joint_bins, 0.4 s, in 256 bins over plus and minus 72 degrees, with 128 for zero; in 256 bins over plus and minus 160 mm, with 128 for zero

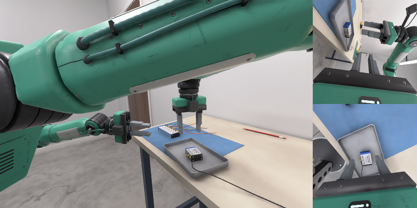R joints -7 102 2 119 98 -79 5, 431 -477 97, 0 1 -100, 42 -91 -1, 58. L joints 55 1 -83 104 -136 18 103, 368 -334 117, -4 -100 -7, 0 -7 100, 20. Torso joints 532. Camera -103 -509 300, 95 27 -18, 26 -96 -8

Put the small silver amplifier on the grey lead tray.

133 130 129 127 133 123 127 134 128 128 128 128 128 128 128 46 128
